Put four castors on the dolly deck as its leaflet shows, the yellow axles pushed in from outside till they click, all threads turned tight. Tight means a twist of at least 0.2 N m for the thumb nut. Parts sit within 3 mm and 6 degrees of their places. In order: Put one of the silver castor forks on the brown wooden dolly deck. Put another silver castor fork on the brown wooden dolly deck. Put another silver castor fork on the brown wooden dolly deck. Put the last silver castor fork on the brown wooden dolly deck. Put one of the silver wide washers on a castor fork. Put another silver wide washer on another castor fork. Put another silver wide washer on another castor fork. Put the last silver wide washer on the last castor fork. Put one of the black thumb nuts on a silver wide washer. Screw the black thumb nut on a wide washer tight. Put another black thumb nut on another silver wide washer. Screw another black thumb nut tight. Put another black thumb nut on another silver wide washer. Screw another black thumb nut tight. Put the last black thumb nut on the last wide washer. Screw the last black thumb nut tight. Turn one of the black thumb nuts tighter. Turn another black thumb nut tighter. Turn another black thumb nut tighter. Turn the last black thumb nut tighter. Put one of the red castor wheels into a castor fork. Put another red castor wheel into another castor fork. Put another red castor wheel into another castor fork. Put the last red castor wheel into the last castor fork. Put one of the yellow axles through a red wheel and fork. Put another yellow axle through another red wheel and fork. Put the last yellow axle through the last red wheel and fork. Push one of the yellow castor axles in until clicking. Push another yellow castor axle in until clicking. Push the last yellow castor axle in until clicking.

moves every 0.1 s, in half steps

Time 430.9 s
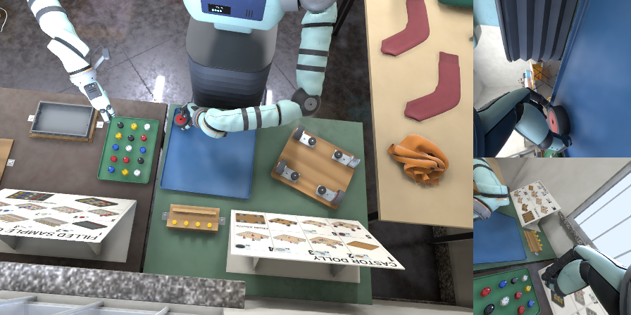C571 R423714353507599485546483413000t509536602i519538604m502542606e377660444 L467762374437577489518500402033t513491604i512429606m505463562e567721373

Lt500496500i500504500
Li500504500
Lt500496500i500504500
Lt500491499i501509499m500500497
Lt501487499i502513499
hold
Lt501485498i501515498m500500497
hold
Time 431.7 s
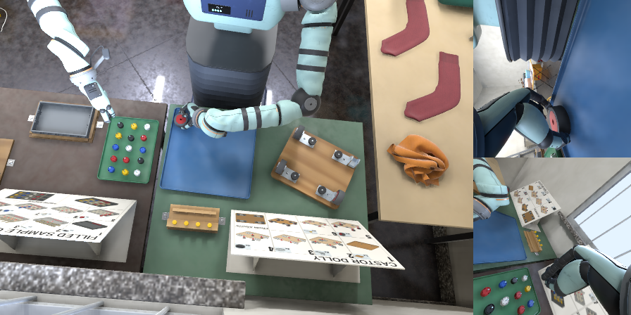C571 R423714353507599485546483413000t509536602i519538604m502542606e377660444 L467762374437577489518500402029t513489604i513432606m505463558e567721373

Lm500500497
Li501514498m500500497
Lt501487498i501513498
L504492501t501489499i501511499m500500498
L506474500m500500498
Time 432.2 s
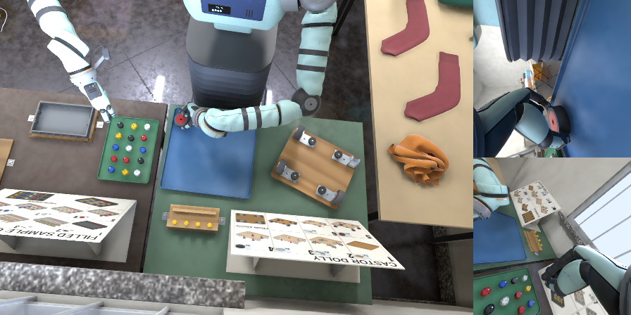C571 R423714353507599485546483413000t509536602i519538604m502542606e377660444 L467762374437577489518500402029t513489604i513432605m505463555e567721373

L511454500500498500500t500489499
L522444498500488494500t500488499m500499498
L535438494503478486500
L549432489508468480500i501512498
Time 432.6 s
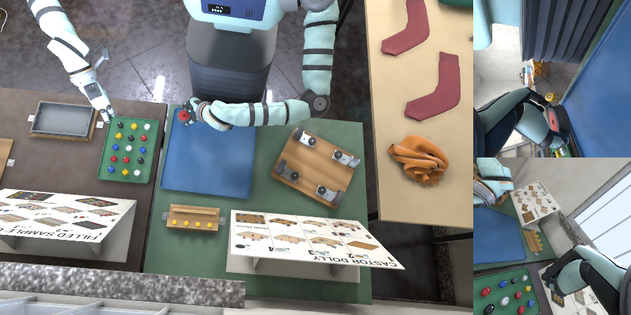C571 R423714353507599485546483413000t509536602i519538604m502542606e377660444 L472751373443580483527499404029t513489605i513432606m505462553e573714369

L563432486511458477500
L578440483515454474500
L590454479517454472500
L595472477518452475500
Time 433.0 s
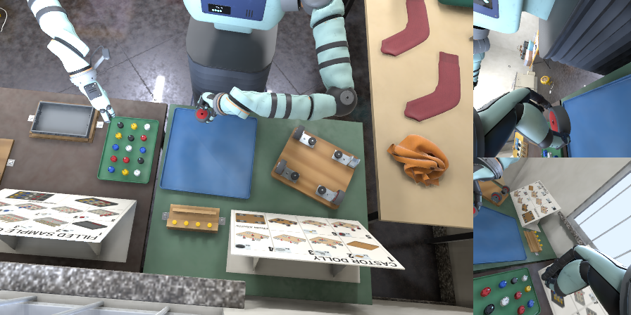C571 R423714353507599485546483413000t509536602i519538604m502542606e377660444 L489739368467591476558500418029t513489605i513433605m505462552e588699364

L600486475522452476500t500489498i501510499
L603494474523452479500
L603498472525452480500
L603498472528452483500
